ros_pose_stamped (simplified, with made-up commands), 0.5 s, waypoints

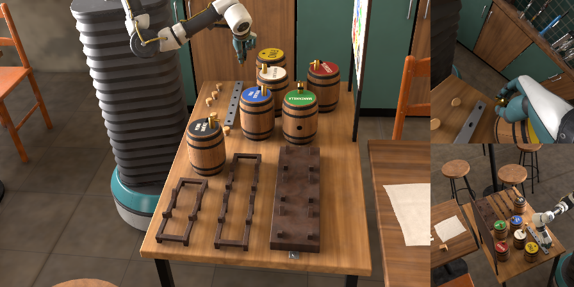R 387 -247 124, 0 -1 -100, 25 97 -1, 8, tips 15 35 124, 24 58 125, 6 58 125, -10 41 57, -22 41 52. Base. Camera 235 -1785 918, 1 80 -60, 99 -8 -10
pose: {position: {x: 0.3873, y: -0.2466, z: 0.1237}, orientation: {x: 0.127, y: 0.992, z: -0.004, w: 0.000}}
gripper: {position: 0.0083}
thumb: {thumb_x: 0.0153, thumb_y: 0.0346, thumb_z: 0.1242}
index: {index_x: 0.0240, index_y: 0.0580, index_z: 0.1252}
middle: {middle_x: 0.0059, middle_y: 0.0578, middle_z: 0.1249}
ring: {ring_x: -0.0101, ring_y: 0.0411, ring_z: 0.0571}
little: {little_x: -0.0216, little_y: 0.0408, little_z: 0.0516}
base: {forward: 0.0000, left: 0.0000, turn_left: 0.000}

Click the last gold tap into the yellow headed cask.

pose: {position: {x: 0.4517, y: -0.2746, z: 0.2165}, orientation: {x: 0.191, y: 0.982, z: 0.000, w: 0.001}}
gripper: {position: 0.0000}
thumb: {thumb_x: 0.0172, thumb_y: 0.0508, thumb_z: 0.1183}
index: {index_x: 0.0223, index_y: 0.0492, index_z: 0.1222}
middle: {middle_x: 0.0057, middle_y: 0.0507, middle_z: 0.1217}
ring: {ring_x: -0.0105, ring_y: 0.0414, ring_z: 0.0569}
little: {little_x: -0.0216, little_y: 0.0418, little_z: 0.0506}
base: {forward: -0.0005, left: 0.0000, turn_left: 0.000}
